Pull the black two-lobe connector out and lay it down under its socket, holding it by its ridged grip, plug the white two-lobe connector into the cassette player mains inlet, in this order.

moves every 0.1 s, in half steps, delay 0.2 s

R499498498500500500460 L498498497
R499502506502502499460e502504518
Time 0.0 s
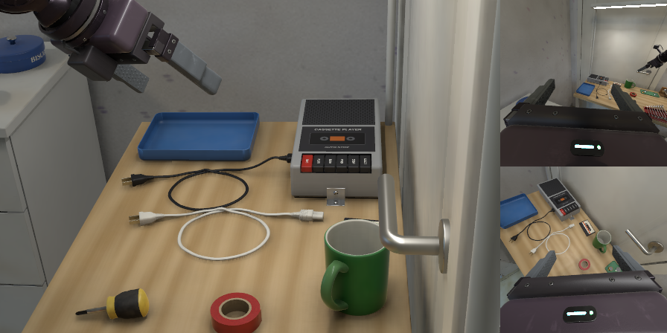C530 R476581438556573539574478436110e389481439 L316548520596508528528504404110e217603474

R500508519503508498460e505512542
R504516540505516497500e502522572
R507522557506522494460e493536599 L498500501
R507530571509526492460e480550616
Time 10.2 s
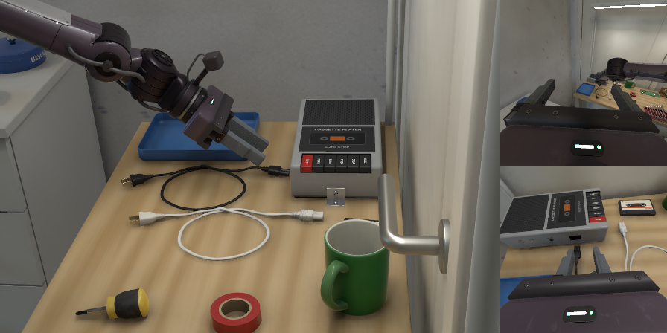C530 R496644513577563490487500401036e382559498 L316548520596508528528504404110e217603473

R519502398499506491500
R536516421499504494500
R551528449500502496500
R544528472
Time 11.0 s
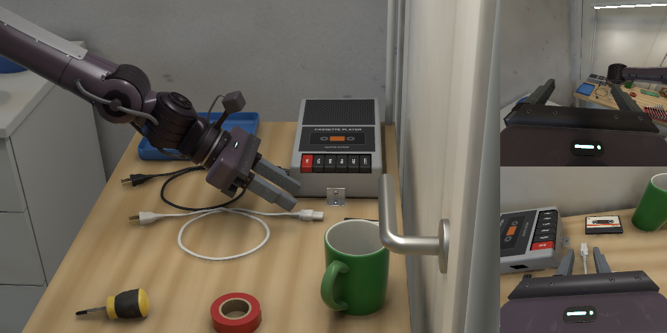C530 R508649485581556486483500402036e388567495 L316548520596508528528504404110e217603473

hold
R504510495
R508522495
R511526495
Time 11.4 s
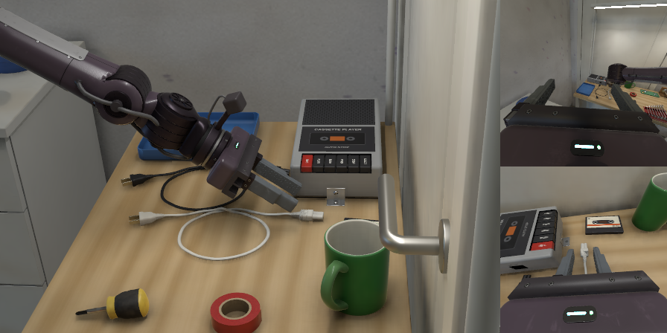C530 R508650485581556486483500402036e389568495 L316548520596508528528504404110e217603473

R511522498
R507514496
R501506497
hold
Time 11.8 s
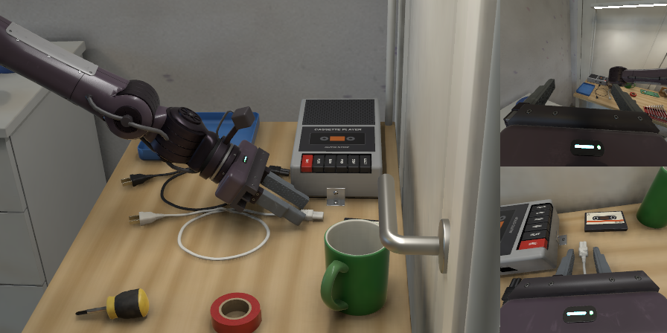C530 R511655485581556486482500402036e391572493 L316548520596508528528504404110e217603473

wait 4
R500498500500500500464
R498500501
hold
hold
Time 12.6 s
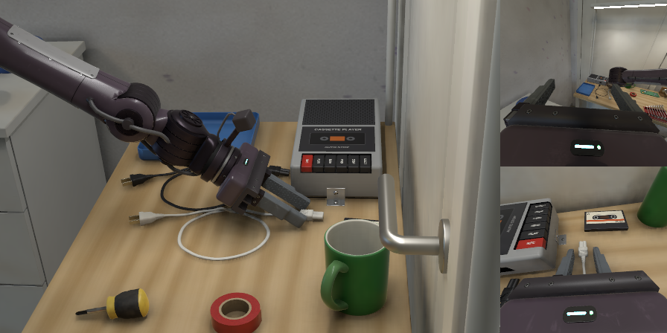C530 R511656485581556486482500402036e392573492 L316548520596508528528504404110e217603473

hold
R500500496
hold
hold
R489492497
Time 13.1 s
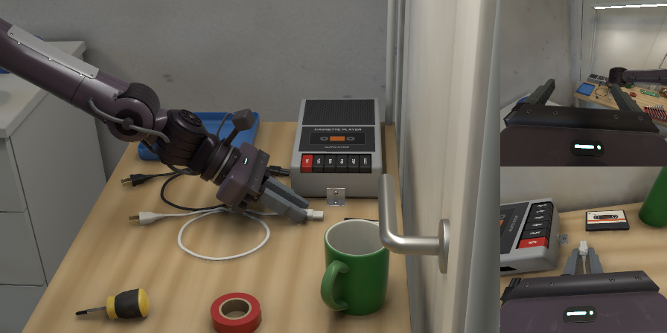C530 R511656485582556486483500401018e392573492 L316548520596508528528504404110e217603473

R474484500
R457470506
R443462507
R436458519
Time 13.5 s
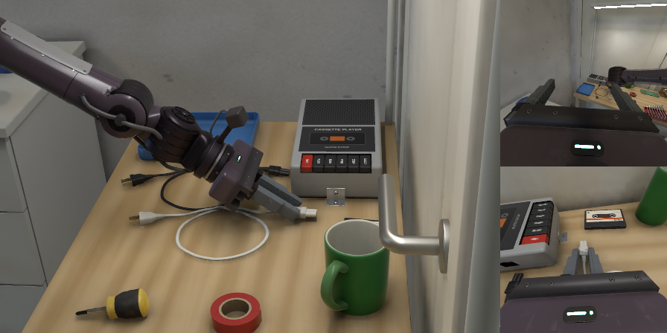C530 R507654485581556486483500402018e389571494 L316548520596508528527504404110e217603473

R440462533
R463476558500498500500e472472508
R487490581500496500500
R502498591500496500500
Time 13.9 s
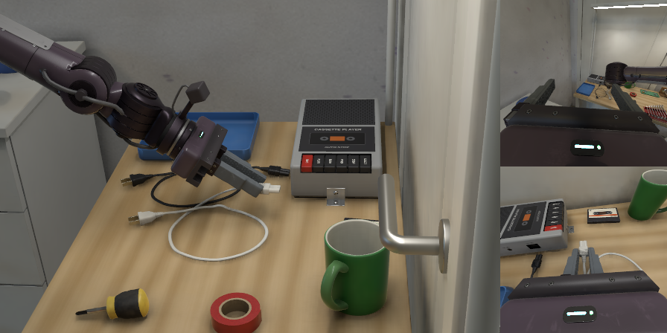C530 R494646492582556486483500401018e376563498 L315548520596507528528504404110e217603473

R508502589500496500500
R511506578500496500500
R513508563502496499500
R515512535
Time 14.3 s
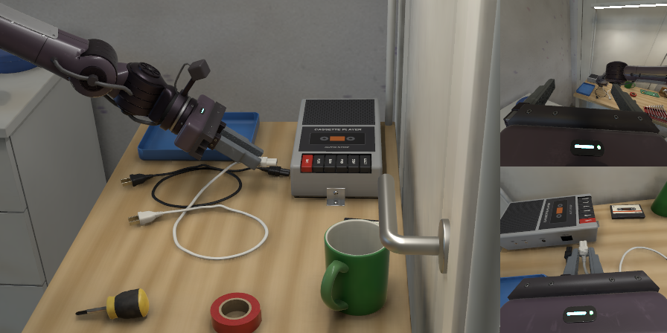C530 R495646514582556488486500401018e379563497 L316548520596508528528504404110e217603473

R516514511
R512508500
hold
hold
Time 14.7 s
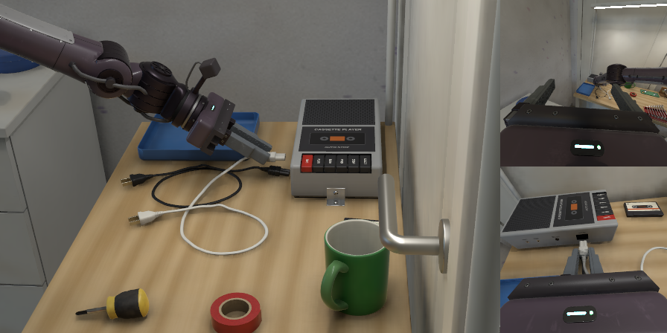C530 R498649519582556490487500401018e383567496 L316548520596508528528504404110e217603473

hold
hold
hold
hold
hold
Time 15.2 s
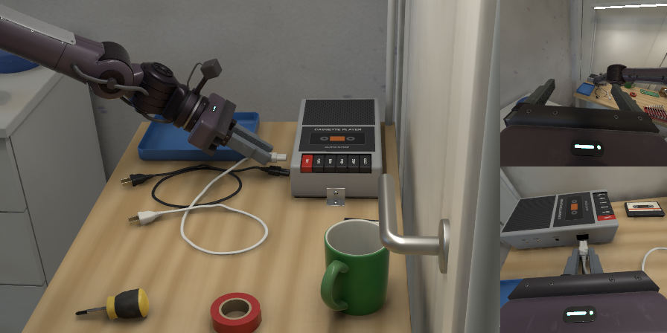C530 R498649519582556490487500401018e383567496 L316548520596508528528504404110e217603473

R503500498
R511500498
R518500496
R518498496
R516498495
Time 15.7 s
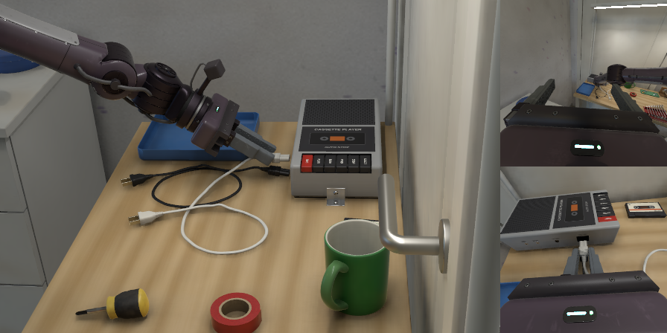C530 R500649519582556490487500401018e385567496 L316548520596508528528504404110e217603473

R512498497
R511498495
R515496493
R516496495
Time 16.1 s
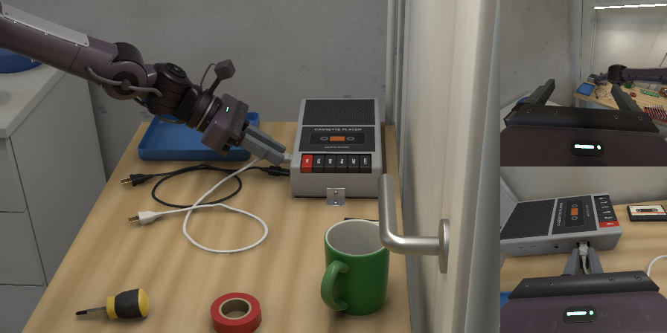C530 R504649518582556490487500401018e388568495 L316548520596508528528504404110e217603473

R516496495
R513496494
hold
hold
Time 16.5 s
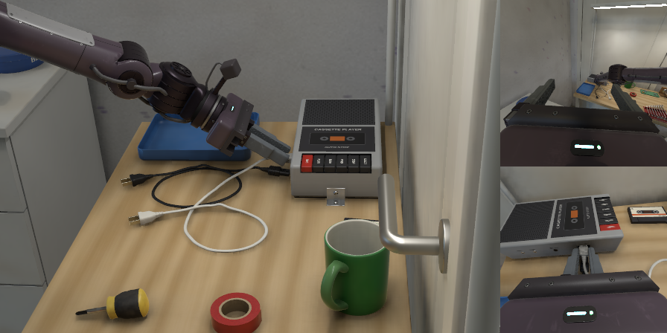C530 R506649518582557490487500401018e390569494 L315548520596508528528504404110e217603473

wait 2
R507496496499500498510
R505498497499500498508
R502498496
R501498497502500499500
hold
R496500498
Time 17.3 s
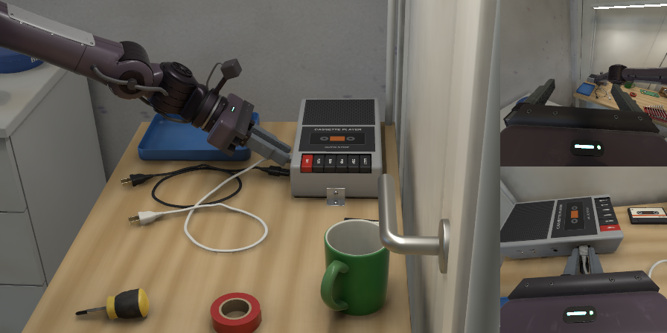C530 R506649518582556490488500401019e390569494 L316548520596508528527504404110e217603473

R487500501
R479502501 L498500497
R479504501
R484508501
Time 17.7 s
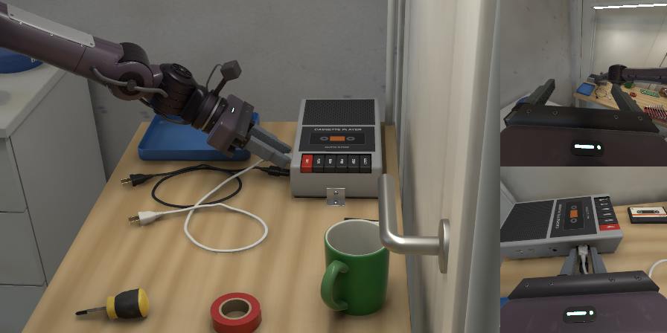C530 R505650518582556490488500401026e390569494 L316548520596508528528504404110e217603473

R490506499
L499498498
hold
hold
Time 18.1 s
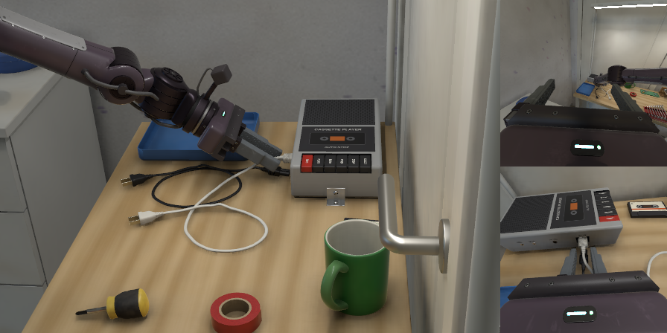C530 R502651518582556490488500401026e387569495 L316548520596508528528504404110e217603473

R499498498500500500486
hold
hold
hold
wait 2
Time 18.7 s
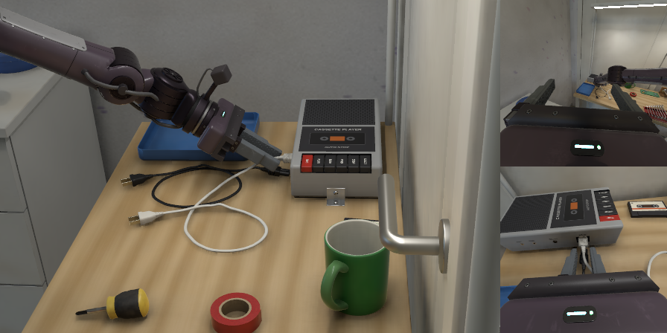C530 R502651518582556490488500401017e387569495 L316548520596508528528504404110e217603473

hold
R507496496
R513496494499502498500
R515496493
R520494490
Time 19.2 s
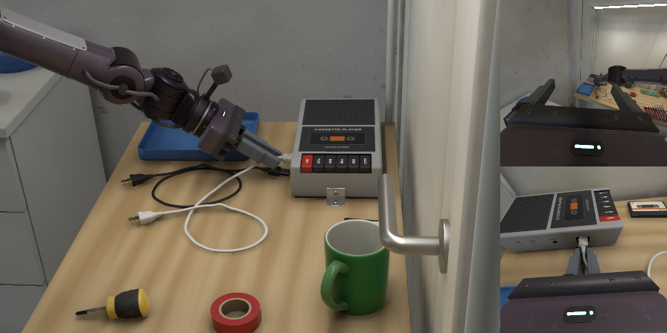C530 R502651518582556490488500401012e388570494 L316548520596508528528504404110e217603473

R526496489501500497500
R530496488
R535496485501502497500
R540496485
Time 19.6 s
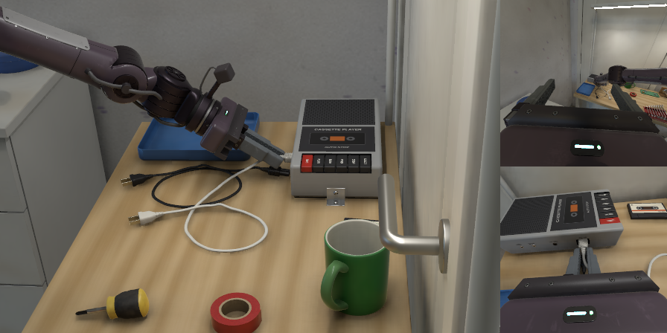C530 R503651518582556489487500401012e389570494 L315548520596507528528504404110e216603473

R534494483
R535494485501502494500
hold
hold
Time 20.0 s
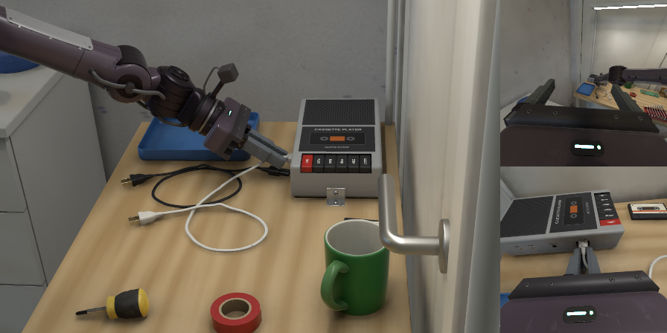C530 R504651518581557489487500401012e391570493 L315548520596507528528503404110e217603474

R523492488500502496533
R508490490
R486478497501500497500
R463462502500498500500 L497498495
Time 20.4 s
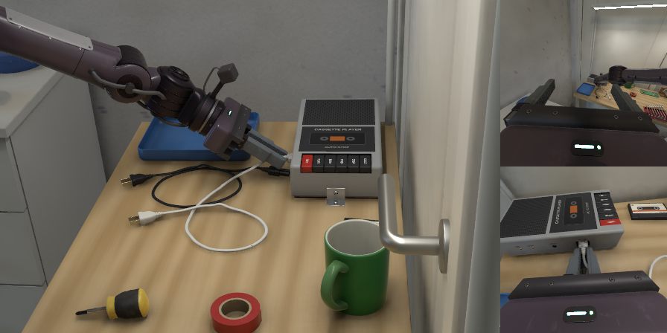C530 R504651518582557489487500401012e390570494 L316548520596507528527504404110e217603474

R448444507499498503500
R443430510499500503500
R451434509
R465444505501500502500
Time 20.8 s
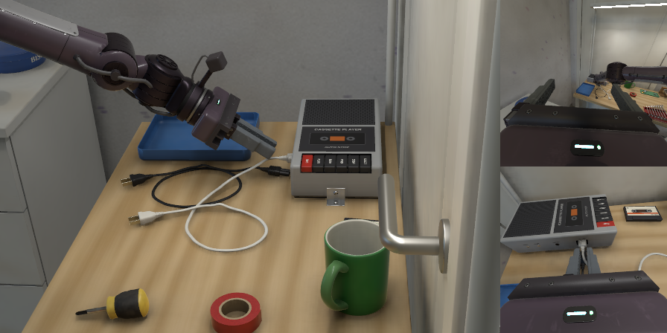C530 R497642519581558490488500401012e379559498 L316548520596508528528504404110e217603473

R478460499
R488474496499502503500 L502498496
R495488496
R499494498
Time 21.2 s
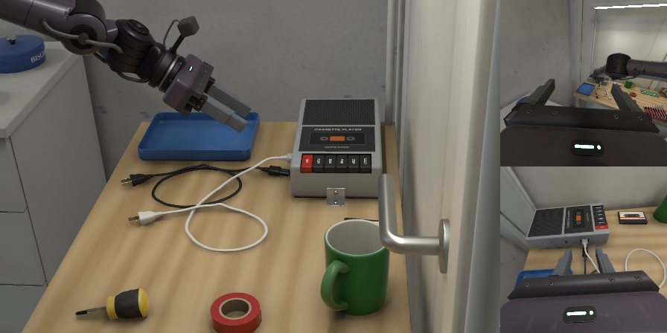C530 R490632520581558490488500401045e372553499 L315548520596508528528504404110e217603473

hold
hold
hold
hold
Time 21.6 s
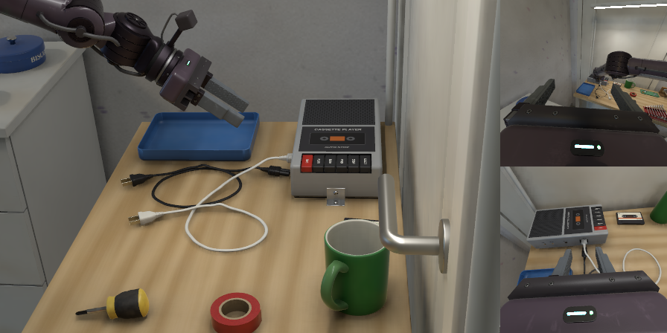C530 R489630520580559489487499401045e372551499 L316548520596508528528504404110e216603473

hold
hold
hold
hold
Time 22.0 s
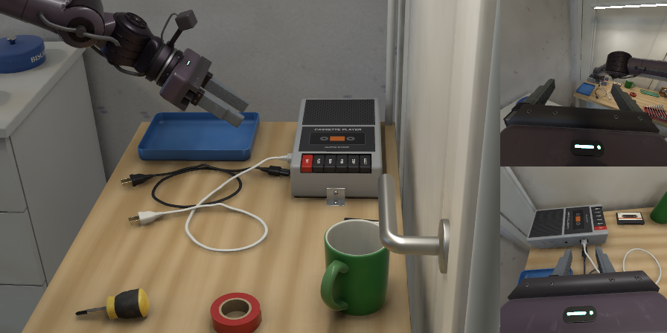C530 R489630520580559489487499401045e372551499 L315548520596508528528504404110e216603473

hold
hold
hold
hold
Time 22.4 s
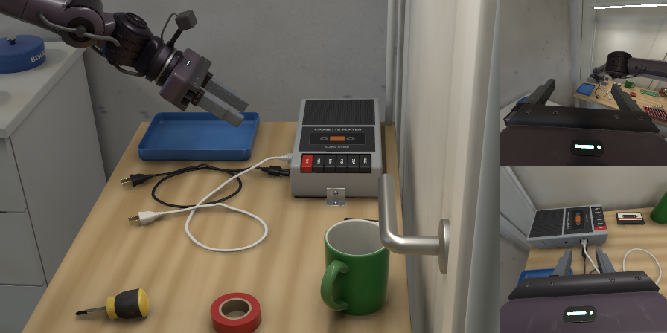C530 R489630520580559489487499401045e372551499 L315548520596508528528504404110e216603473

done
